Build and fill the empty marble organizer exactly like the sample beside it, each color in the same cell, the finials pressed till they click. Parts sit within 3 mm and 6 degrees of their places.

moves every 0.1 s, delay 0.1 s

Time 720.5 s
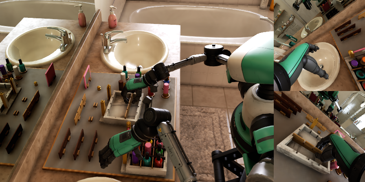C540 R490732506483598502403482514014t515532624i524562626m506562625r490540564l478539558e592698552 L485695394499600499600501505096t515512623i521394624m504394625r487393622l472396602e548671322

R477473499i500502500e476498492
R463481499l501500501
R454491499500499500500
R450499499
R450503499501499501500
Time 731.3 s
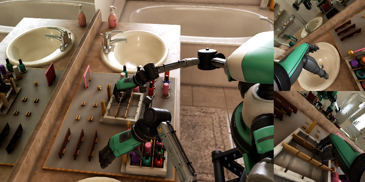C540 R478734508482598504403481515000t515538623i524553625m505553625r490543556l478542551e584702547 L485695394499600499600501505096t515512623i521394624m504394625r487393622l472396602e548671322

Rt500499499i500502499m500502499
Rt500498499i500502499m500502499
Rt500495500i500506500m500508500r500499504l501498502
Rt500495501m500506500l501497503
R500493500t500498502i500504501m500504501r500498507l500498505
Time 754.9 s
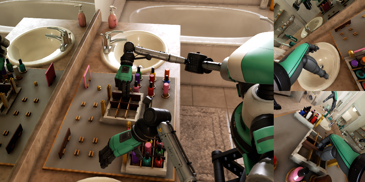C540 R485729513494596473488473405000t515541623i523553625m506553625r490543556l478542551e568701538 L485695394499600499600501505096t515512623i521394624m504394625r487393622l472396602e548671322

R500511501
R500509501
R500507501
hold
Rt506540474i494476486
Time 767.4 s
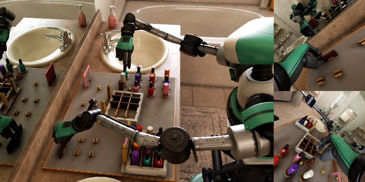C540 R487703537498596470486470405014t515532624i524561625m507562625r490540566l479539559e565690561 L422735447480598502597520488003t515462625i524444626m506444625r490460566l478461560e529687401

Lt501488496i499505498m500504498r500500499
Lt503469485i497513493m499511492r500500497l501500498
Lt507454472i495519489m498518488
Lt508453468i494523487m498521486r500500497l501499497
L500499500t508455469r500500497
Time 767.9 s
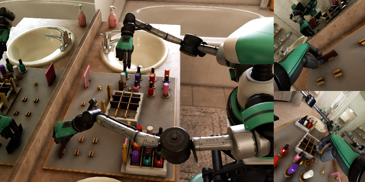C540 R487703537498596470486470405014t515532624i524561625m507562625r490540566l479539559e565690561 L422735447480598502597520489000t515459624i524446625m506446624r490460564l479461558e529687400

Lr500500497l501500498
Lt508456470r500500497l500500498
Lr500500497l500500498
hold
Lr500499497l500499498
hold
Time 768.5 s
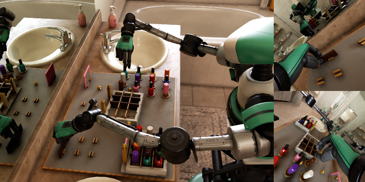C540 R487703537498596470486470405014t515532624i524561625m507562625r490540566l479539559e565690561 L422735447480598502597520488000t515458624i523446625m506446625r490460559l479460554e529687400

L500498500
L501489500500501500500r500499499l500499498e498492496
L502478501500502500500
L510474506500508500500
L518477512500515500500i495524487r499499499
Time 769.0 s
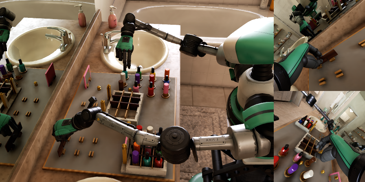C540 R487703537498595470486470405014t515532624i524561625m507562625r490540566l479539559e565690561 L422730447480598502597520487000t515458624i523446625m506446625r490459557l478458551e528685399

L522481515500518500500
L524483517500519500500
L526485518500519500500
L526486518500519500500
L526487518500519500500
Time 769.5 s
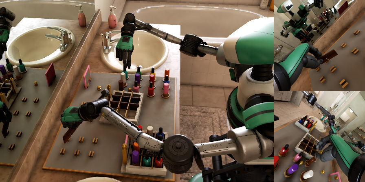C540 R487703537498595470486470406014t515532624i524561625m507562625r490540566l479539559e565690561 L433720455481598507589520459000t515458624i523446625m506446625r490458556l478458551e529683388

L526488518500519499500
L526488518500519499500
L525488518501519500500e501497495
L525487518501519500500
L526487518500519500500
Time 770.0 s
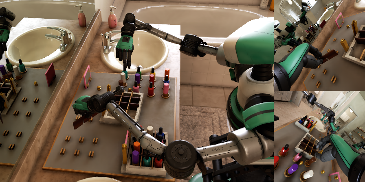C540 R487703537498595470486470406014t515532624i524561625m507562625r490540566l479539559e565690561 L447714465485598513570520431000t515458624i523446625m506446625r490458556l478458551e530683383

L526488518500519500500
L526488519500518499500
L525487519500518499500
L525487518500519500500
L526489518500519500500
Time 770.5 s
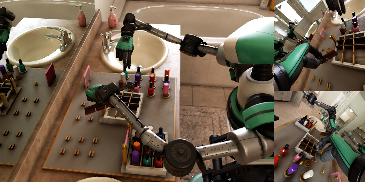C540 R487703537498596470486470405014t515532624i524561625m507562625r490540566l479539559e565690561 L460708475490598517543520412000t515458624i523446625m506446625r490458556l478458551e530683385

L527491519500518500500
L526495519500518500500
L526500519500519499500
L524509517500519499500
L520518515501518500500
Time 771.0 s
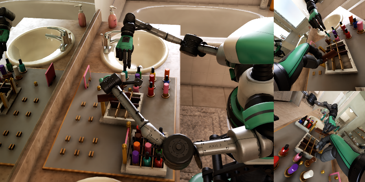C540 R487703537498596470486470405014t515532624i524561625m507562625r490540566l479539559e565690561 L474704485496598519511519403000t515458624i523446625m506446625r490458556l478458551e529684391

L514526510500517500500
L509529506500516499500e501509515
L504526503500510499500
L501520501500504500500
L500510500
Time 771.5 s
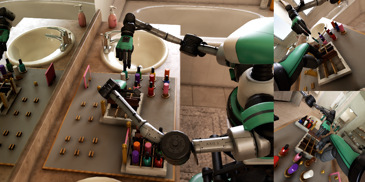C540 R487703537498596470486470405014t515532624i524561625m507562625r490540566l479539559e565690561 L481717490503598520483520403000t515458624i523446625m506446625r490458556l478458551e529689399

L500503500
hold
hold
Lt507457471m498522486r500499500
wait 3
L500502499499500499500
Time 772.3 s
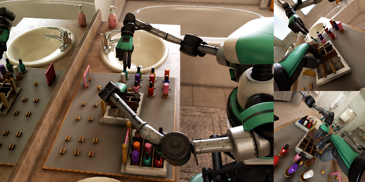C540 R487703537498596470486470405014t515532624i524561625m507562625r490540566l479539559e565690561 L481720490502598519483520403000t515458624i523446625m506446625r490457556l478458551e529690399

L499505499498501498500
L499507500498501499500
L499507500
L500506500
L500505499
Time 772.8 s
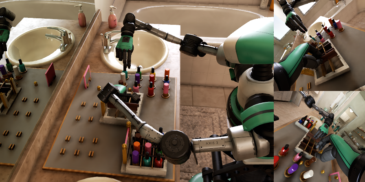C540 R487703537498595470486470405014t515532624i524561625m507562625r490540566l479539559e565690561 L480723490504598517482518403000t515458624i523446625m506446625r490457556l478458551e529690401

L500504500
L500504500
hold
hold
hold
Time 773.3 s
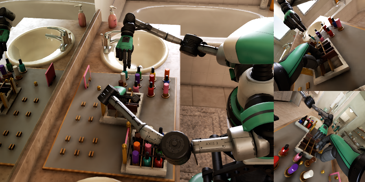C540 R487703537498596470486470405014t515532624i524561625m507562625r490540566l479539559e565690561 L480725490504598517482518403000t515458624i523446625m506446625r490457556l478458551e530691401

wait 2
L501502500
L501504500
L501505500500501500500
L500505500
L500504500
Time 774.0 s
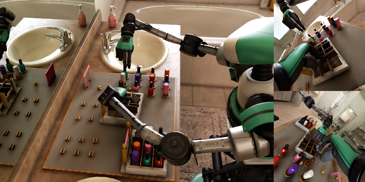C540 R487703537498596470486470405014t515532624i524561625m507562625r490540566l479539559e565690561 L481726490504598517481518403000t515458624i523446625m506446625r490457556l478458551e530692401

L500504500
L501502500
hold
hold
hold
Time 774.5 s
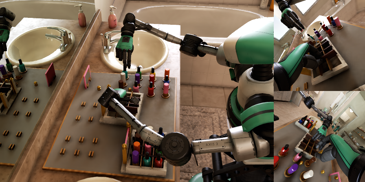C540 R487703537498596470486470405014t515532624i524561625m507562625r490540566l479539559e565690561 L481728490504598517481518403000t515458624i523446625m506446625r490457556l478458551e530693401

hold
L500502500500500501500
L500506500
L501509500
L501510500t508457472i494525486
L500509500
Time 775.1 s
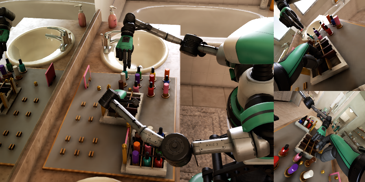C540 R487703537498596470486470405014t515532624i524561625m507562625r490540566l479539559e565690561 L481730490503598517481517403000t515458624i523446625m506446624r490457556l478458551e530694401

L500506500
L500503500
hold
hold
Lt503476489i497513494m499512494
Lt500499500i500501500m500501500
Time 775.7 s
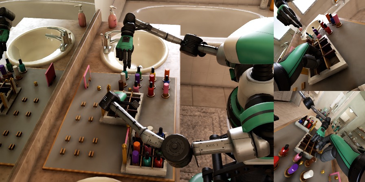C540 R487703537498596470486470405014t515532624i524561625m507562625r490540566l479539559e565690561 L481732490503598517481518403000t515458624i524446625m506446624r490457556l478458551e531695401

Lt500501500i500499500m500499500
Lt500501500i499498500m501498500
L501501500500499500500t500501499i499498499m500498499
Lt500502499i500498500m500498500
L500500500t500507499i500494500m500494500r500502503l500501503
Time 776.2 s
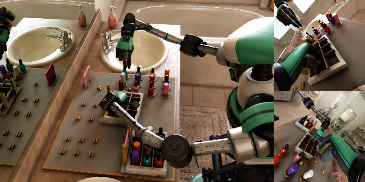C540 R487703537498595470486470405014t515532624i524561625m507562625r490540566l479539559e565690561 L481733490503598517482518403004t515462624i524443625m506443624r490457556l478458551e531695401

Lt500507500i500496500r500503504
Lt500504501m500498501r500502506l501502506
Ll500501504
R495501502500504500500 L500493500l500500503
R486503505500512500500 L500482499r500500502l500500502
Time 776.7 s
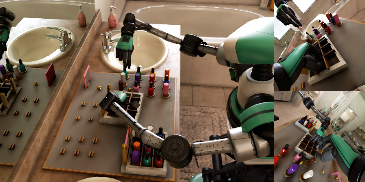C540 R487703537498596470486470406014t515532624i524561625m507562625r490540566l479539559e565690561 L481733490503598517482518403014t515468624i524439625m506439626r490460562l478460557e531696401

R480505507501518500500t500496500i500504500m500504500 L499473492499498500500r500500502
R477505508501520500500 L496470479498494501500r500500502e497485476
R477504507501520501500 L493471466497491501500r500500502l501500501
R477505507501520501500 L492474457497489500500
R477506507501520500500 L492478453497489500500
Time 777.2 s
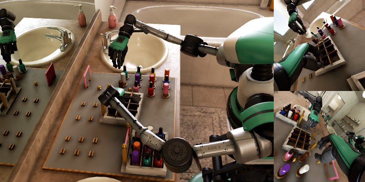C540 R476705541489596474457472414021t515529624i524565625m507566625r490540566l479539559e566691562 L478719480500599514491514401014t515468624i524439625m506439626r490460565l478461559e530690392

R476506508501520500500 L491479452497489500500
R476505508501520500500 L490480453496489499500e508488467
R476505508501520501500 L490481453496488499500e508486469
R477505507501519501500 L491481452496488499500
R477505507501519500500 L491481452496489499500
